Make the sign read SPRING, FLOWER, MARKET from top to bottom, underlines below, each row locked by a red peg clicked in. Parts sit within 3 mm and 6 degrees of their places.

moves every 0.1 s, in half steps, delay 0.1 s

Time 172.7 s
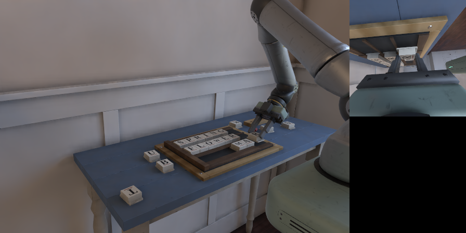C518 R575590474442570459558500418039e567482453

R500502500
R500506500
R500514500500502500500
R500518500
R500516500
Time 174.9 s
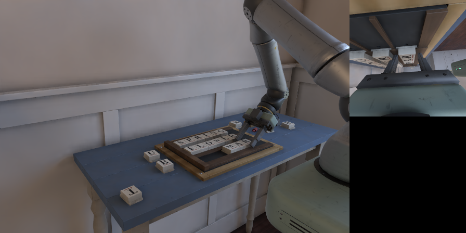C518 R563593466442570459558500418054e561480448

R504472545508502487500
R508480579516500478500
R511488608522500469500e472508487
R513496622525500464500e465522494
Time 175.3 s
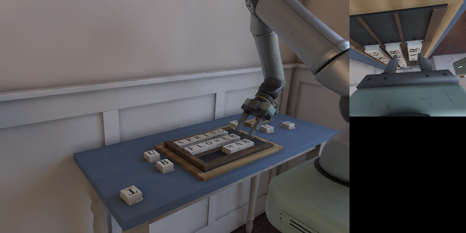C518 R564587476449579465557500418054e560475444

R512502626527500464500e465532502
R516504631527500462500e466542510
R516508629527502462500e467554516
R515514624525502464500e470562521
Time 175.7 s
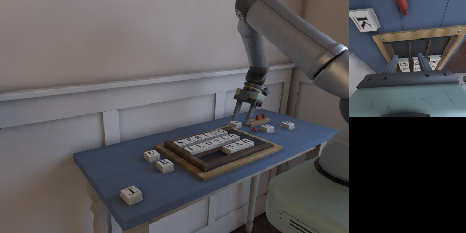C518 R567586503473594481557500418054e552482444

R514516614524500468500e476564522
R511514585519500475500
R507510554513500484500
R504506525
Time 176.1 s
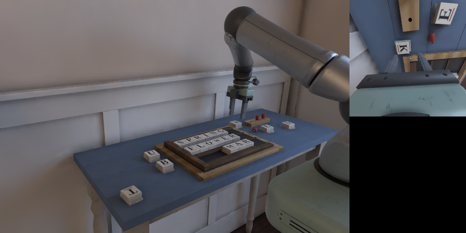C518 R570589527496600497557499418054e547495449

R503504509
hold
hold
R500508498
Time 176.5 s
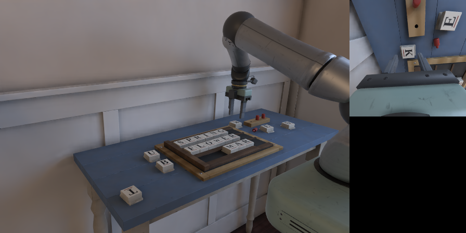C518 R571589530499600500557500418054e547497450

R500518500500500498500
R502532500
R502540500
R502534500
